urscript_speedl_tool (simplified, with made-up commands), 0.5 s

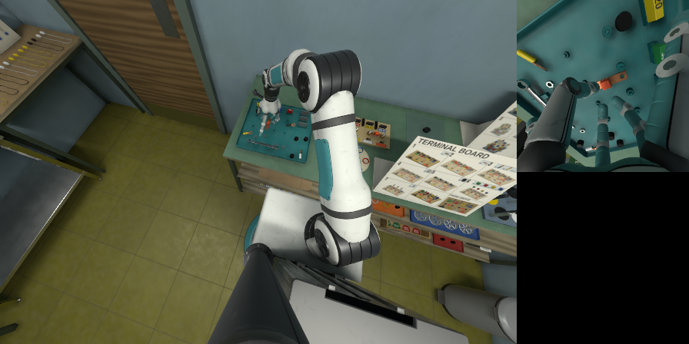R 58 761 602, 0 100 0, 100 0 -8, 28, tips 0 -22 147, 113 -36 129, 13 18 147, -13 18 147, -113 -37 129. Base. Camera 817, 0 93 36, 100 0 0

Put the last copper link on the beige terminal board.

speedl(in_tool([0.013, 0.000, 0.069, 0.00, 0.00, 0.00]), a=5)
rq_move(210)
set_thumb([0.000, 0.000, 0.000])
set_index([0.000, 0.000, 0.000])
set_middle([0.000, 0.000, 0.000])
set_ring([0.000, 0.000, 0.000])
set_little([0.000, 0.000, 0.000])
set_base([0.000, 0.000, 0.000])
